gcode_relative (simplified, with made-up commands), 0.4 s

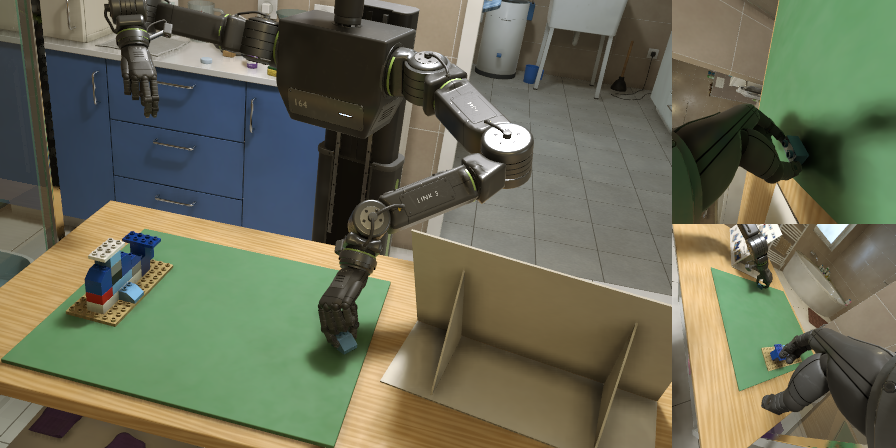R 439 -242 267, 0 0 -100, 61 79 0, 53, tips 13 6 104, 20 72 106, 6 72 105, -8 34 55, -18 33 50. L 596 314 30, 13 39 -91, -95 32 0, 16, tips 13 -18 104, 12 -57 105, 6 -37 58, -8 -33 52, -17 -33 47. Base. Camera 1452 678 742, -80 -37 -47, -47 88 9

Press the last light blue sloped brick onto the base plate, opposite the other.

T1 G91 G1 X0.0 Y0.0 Z0.0 A0.0 B0.0 C0.0 S53.2
T2 G91 G1 X-1.1 Y-58.9 Z19.0 A0.0 B0.0 C-21.2 S0.9
T2 M100 (middle) 0.1 -0.1 -3.2
T2 M100 (ring) 0.1 0.1 -2.5
T2 M100 (little) -0.2 0.0 -1.5
